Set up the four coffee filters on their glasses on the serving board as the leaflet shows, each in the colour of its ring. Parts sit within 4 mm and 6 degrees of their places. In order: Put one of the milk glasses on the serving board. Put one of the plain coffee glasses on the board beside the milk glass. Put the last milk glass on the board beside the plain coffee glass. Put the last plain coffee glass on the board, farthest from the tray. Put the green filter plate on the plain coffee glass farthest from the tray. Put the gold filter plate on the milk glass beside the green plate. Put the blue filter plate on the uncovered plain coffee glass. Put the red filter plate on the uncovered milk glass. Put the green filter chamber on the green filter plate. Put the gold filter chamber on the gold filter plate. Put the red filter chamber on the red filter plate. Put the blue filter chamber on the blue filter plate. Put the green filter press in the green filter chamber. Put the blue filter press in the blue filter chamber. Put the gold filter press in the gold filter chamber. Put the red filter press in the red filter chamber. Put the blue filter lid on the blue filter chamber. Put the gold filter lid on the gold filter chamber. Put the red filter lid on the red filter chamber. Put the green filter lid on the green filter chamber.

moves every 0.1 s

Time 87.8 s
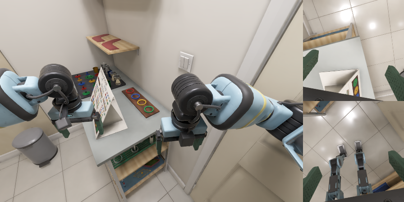C538 R521592306500600500599500512110e594561308 L441593320501600500401500488110e379549274 E493538

hold
R497495502e498493502 L498497495
R494486505e496481504 L496493488
R489474508e492465506 L493486479
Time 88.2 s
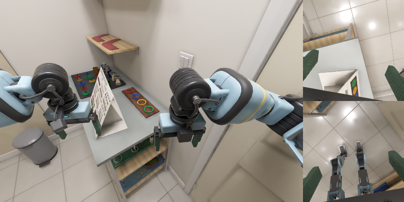C538 R519587308500600500599500512110e593557308 L439591317500600500401500488110e378548272 E493538

R484465512e488451507 L490481469
R481459514e485445504 L487479463
R480456515e483444500 L487477461500500501500
R480455515e481449497 L488475461
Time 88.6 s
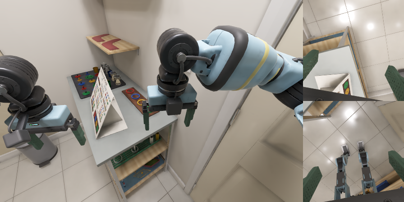C538 R512571313500600501599500512110e587534310 L435582303500600501401500488110e370544263 E493538

R481459515e480457495 L488478462
R484464513e481468495 L490481469
R488474509e485479496 L492486478
R493486505e492487497 L496492487
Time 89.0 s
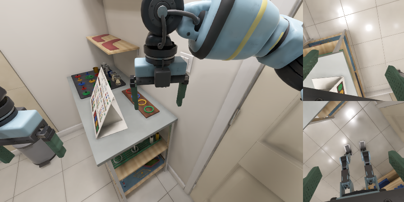C538 R504555319500600500599500512110e579519308 L430573289500600501401500488110e365540254 E493538

R498495503e498494498
R500499501
hold
hold
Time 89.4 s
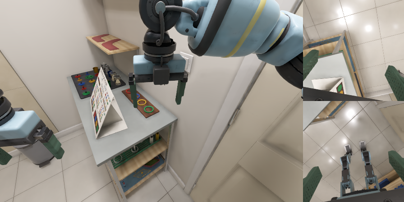C538 R504554319500600501599500512110e578518308 L430573288500600500401500488110e365540253 E493538

hold
hold
B500501499
B500503498
B501504496
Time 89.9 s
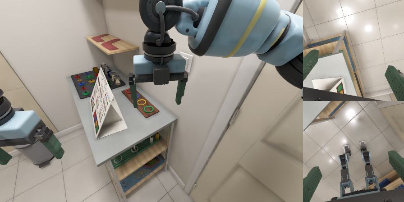C538 R504554319500600501599500511110e578518308 L430573288500600500401500488110e365540253 E493538

B501506494
B501508492
B501510491
B502511490
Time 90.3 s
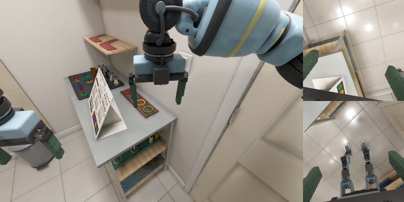C538 R504554319500600501599500511110e578518308 L430573288500600500401500488110e365540253 E493538

B502513488
B502515486
B502516485
B503517483
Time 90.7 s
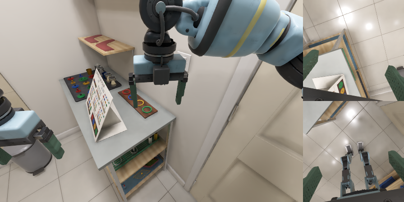C538 R504554319500600501599500511110e579518308 L430573288500600500401500488110e365540252 E493538

B503519482
B503521481
B503523479
B504524477
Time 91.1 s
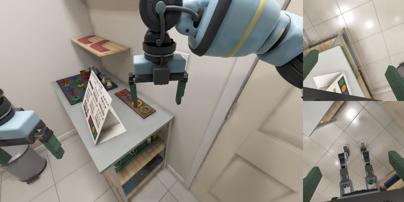C538 R504554319500600501599500511110e579518308 L430573288500600500401500488110e366540252 E493538

B504525476
B504526475
B504528474
B505529473
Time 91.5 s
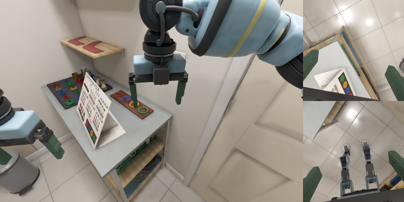C538 R504554319500600501599500511110e579518309 L430573288499600500401499488110e366540252 E493538

B505530472
B505531471
B505532470
B505533469
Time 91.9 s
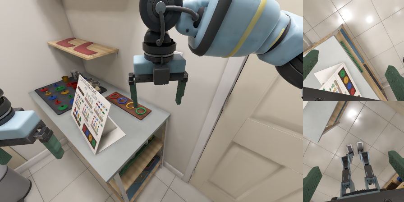C538 R504554319500600501599500511110e579518309 L430573288500600500401500488110e366540251 E493538

B505534468
B506535467
B506536466
B506537465
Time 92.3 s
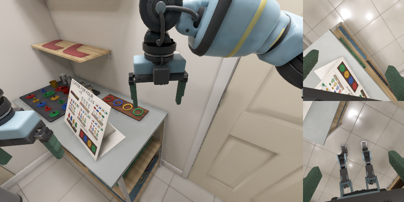C538 R504554319500600501599500511110e579518309 L430573288500600500401500488110e366540251 E493538

B506537465
B506538465
B506539464
B507539463
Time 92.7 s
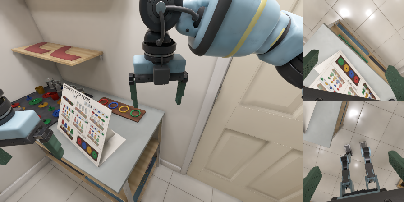C538 R504554319500600501599500511110e579518309 L430573288500600500401500488110e366540251 E493538

B507539463
B507539463
L500500500 B506539463
B506539463
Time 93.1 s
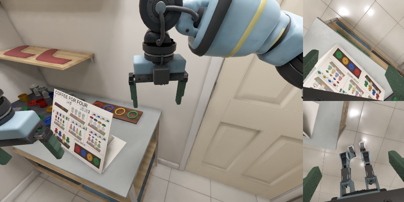C538 R504554319500600501599500511110e579518309 L430573288500600500401500488110e366540251 E493538

B507540462
B507540462
B507540462
B507540463
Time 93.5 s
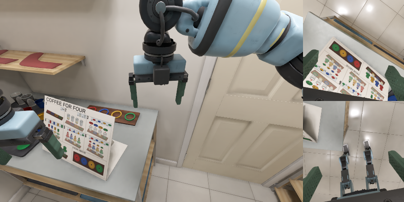C538 R504554319500600501599500511110e579518309 L430573288500600500401500488110e366540251 E493538

B506540463
B506539463
B506538463
B506538464
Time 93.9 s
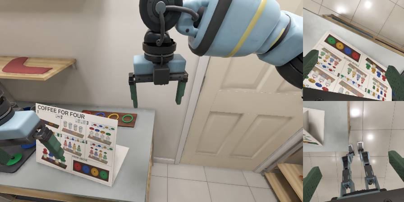C538 R504554319500600501599500511110e579518309 L430573288500600500401500488110e366540251 E493538

B507538465
B507537466
B506536466
B505536466
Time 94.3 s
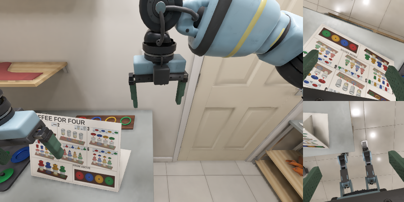C538 R504554319500600501599500511110e579518309 L430573288500600500401500488110e366540251 E493538

B505535467
B506534468
B506533469
B505532470
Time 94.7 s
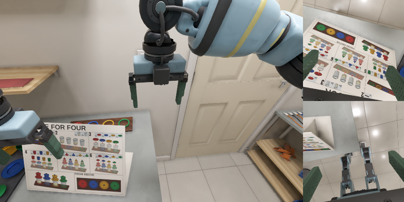C538 R504554319500600501599500511110e578518308 L430573288500600500401500488110e365540253 E493538

B505531471
B505530471
B504529473
B504527474
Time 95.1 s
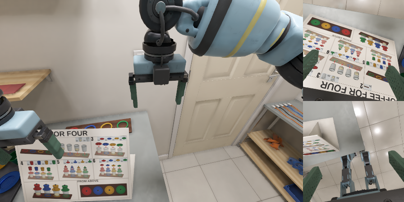C538 R504554319500600501599500511110e579518308 L430573288500600500401500488110e366540252 E493538

B504526475
B504525477
B504524478
B503522479
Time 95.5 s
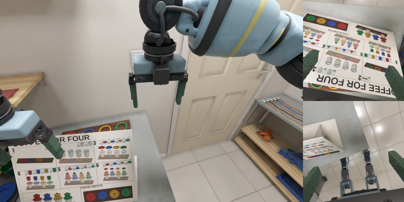C538 R504554319500600501599500511110e578518308 L430573288500600500401500488110e365540253 E493538

B503520481
B503519482
B502518483
B502516485
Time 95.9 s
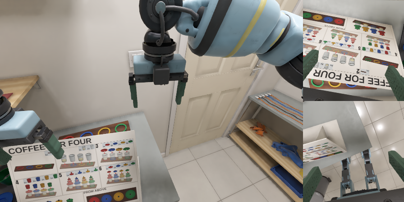C538 R504554319500600501599500511110e579518308 L430573288500600500401500488110e365540252 E493538

B502514487
B502513488
B502511490
B501509491
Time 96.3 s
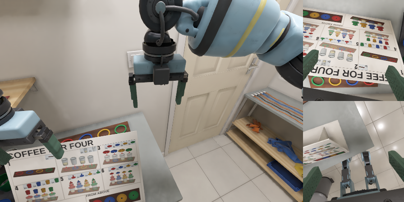C538 R504554319500600501599500511110e579518308 L430573288500600500401500488110e365540252 E493538

B501508493
B501506494
B501504496
hold
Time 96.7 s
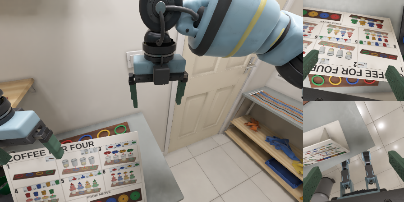C538 R504554319500600501599500511110e579518308 L430573288500600500401500488110e365540253 E493538

B501502500
B503507500
B508515500
B512522500
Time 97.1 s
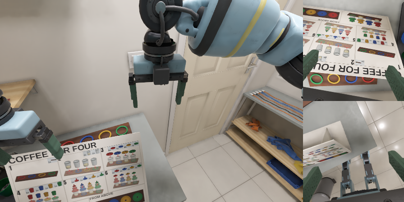C537 R504554319500600501599500512110e579518308 L430573288499600500401499488110e365540253 E493538

B514526500
B514524499
B511519499
B506510500
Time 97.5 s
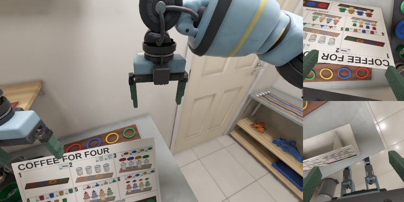C538 R504554319500600500599500511110e580518307 L430573288500600500401500488110e366540252 E493538

hold
hold
hold
hold
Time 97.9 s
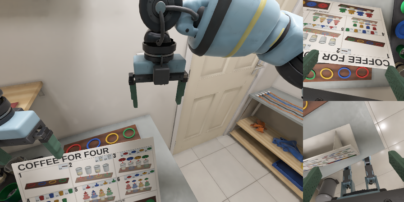C538 R504554319500600501599500512110e578518308 L430573288500600500401500488110e364540253 E493538

hold
hold
hold
hold
